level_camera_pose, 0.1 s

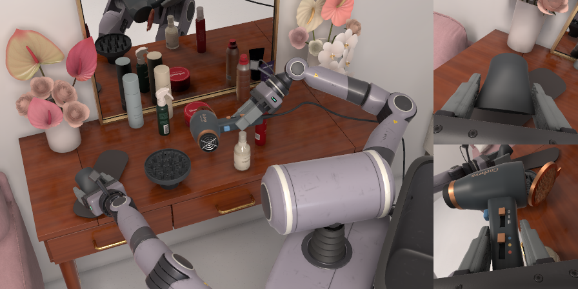R 46 1051 1240, -74 54 -39, -21 36 91, 42. L -357 1168 1117, -56 34 76, 79 -4 61, 72. Camera 1242, -1 68 74, 100 1 0
R511763560426554461479536591042 L411792529444534576579496561072

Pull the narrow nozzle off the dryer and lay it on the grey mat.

R511762560425553461478536591033 L409798530441531575579500562063
